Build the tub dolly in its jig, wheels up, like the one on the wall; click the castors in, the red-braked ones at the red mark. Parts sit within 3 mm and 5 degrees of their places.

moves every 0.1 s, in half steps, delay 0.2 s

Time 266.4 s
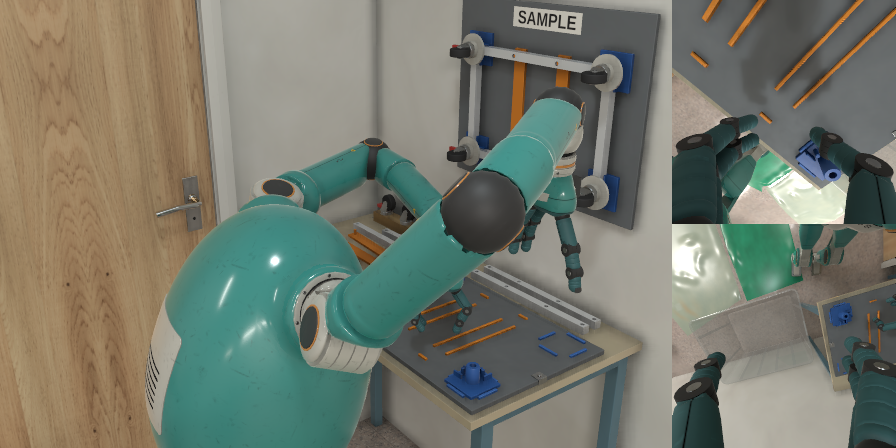C522 R580626513500600501467499594126t500425646i512574647m488574647e542580450 L549701602500600502596501474056t500537645i512464646m488465646e516630666

L437500588500498500500
L437500588
L437500588500498500500
L437500588
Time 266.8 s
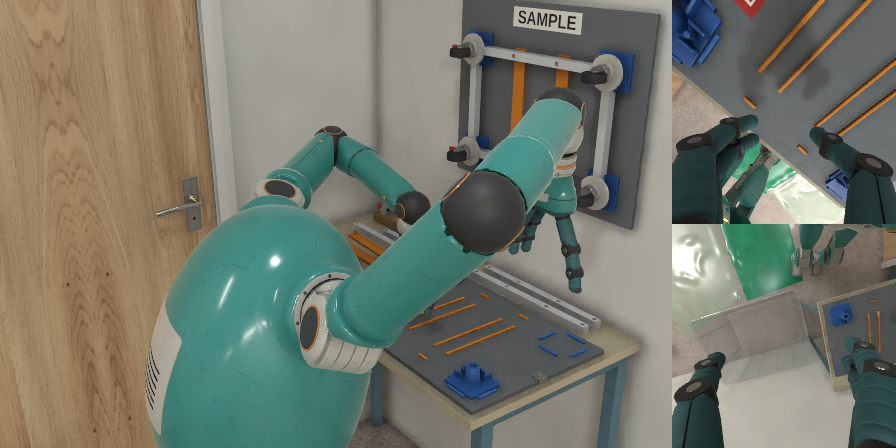C522 R580626513500600501467499594126t500425646i512574647m488574647e542580450 L536701622500600501597501475056t500537645i512464646m488465646e492625678

L435500587500498500500
L433500588500498500500
L431500587500498500500
L430500584500498500500
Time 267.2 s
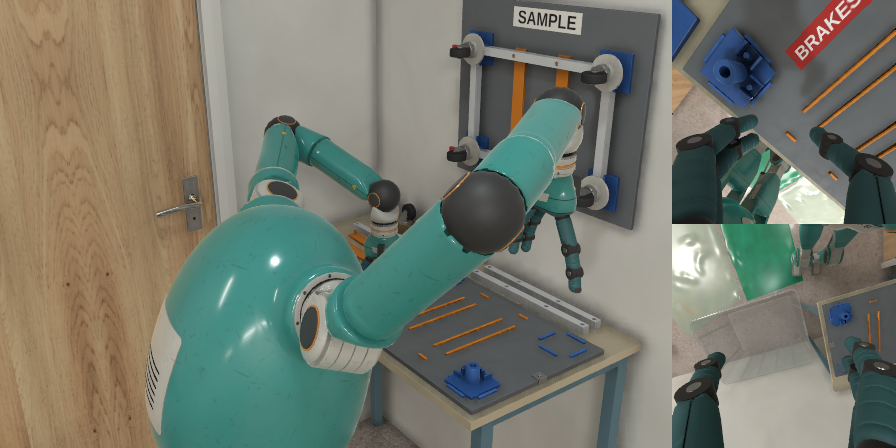C522 R580626513500600501467499594126t500425646i512574647m488574647e542580450 L522701641500600501597500476056t500537645i512464646m488465646e464619680

L429500583500498500500
L427500582500498500500e417470459
L427500582500498500500e424480459
L427502577500498500500e440480461
